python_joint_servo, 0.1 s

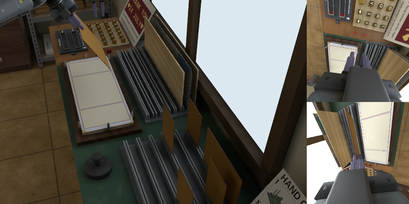R joints -4 28 -22 120 -32 -75 155, 439 -185 352, 52 0 -86, -86 1 -52, 1. L joints 27 -9 -12 57 25 -85 80, 566 126 247, 1 0 -100, 100 0 1, 23. Torso joints 756. Base. Camera 320 -1482 1021, 24 73 -64, 95 -31 0
right.servo_j([-0.067, 0.484, -0.386, 2.095, -0.550, -1.307, 2.708])
right.gripper.move(0.001)
left.servo_j([0.470, -0.156, -0.216, 1.003, 0.438, -1.480, 1.399])
left.gripper.move(0.023)
torso.move(0.756)
base.move(0.000, 0.000, 0.000)

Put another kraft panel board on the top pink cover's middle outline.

right.servo_j([0.012, 0.684, -0.691, 2.057, -0.128, -1.180, 2.627])
right.gripper.move(0.000)
left.servo_j([0.470, -0.156, -0.216, 1.004, 0.438, -1.481, 1.399])
